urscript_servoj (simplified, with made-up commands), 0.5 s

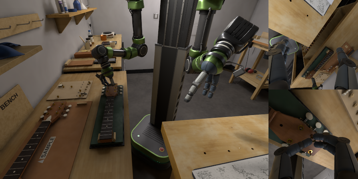R joints 12 -14 120 31 -109 88, 361 -254 69, -1 -19 -98, -2 -98 19, 2, tips 0 -11 129, 12 8 131, -12 8 130. L joints 32 -3 141 40 -92 149, 441 323 273, 27 -9 -96, 91 -31 29, 126, tips 0 75 145, 12 -74 147, -12 -74 147. Torso joints 756. Base. Camera 880 360 557, -67 -49 -56, -58 81 -2
right: servoj([0.2161, -0.2416, 2.0894, 0.5337, -1.9084, 1.5401])
right: rq_move(251)
right: set_thumb([0.000, -0.011, 0.129])
right: set_index([0.012, 0.008, 0.131])
right: set_middle([-0.012, 0.008, 0.130])
left: servoj([0.5549, -0.0596, 2.4563, 0.7035, -1.6116, 2.5926])
left: rq_move(0)
left: set_thumb([0.000, 0.075, 0.145])
left: set_index([0.012, -0.074, 0.147])
left: set_middle([-0.012, -0.074, 0.147])
set_torso([0.756])
set_base([0.000, 0.000, 0.0000])

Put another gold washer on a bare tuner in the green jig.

right: servoj([0.2103, -0.2566, 2.0703, 0.5212, -1.8678, 1.5303])
right: rq_move(255)
right: set_thumb([0.000, -0.010, 0.129])
right: set_index([0.012, 0.007, 0.130])
right: set_middle([-0.012, 0.007, 0.130])
set_base([0.000, 0.000, -0.0003])
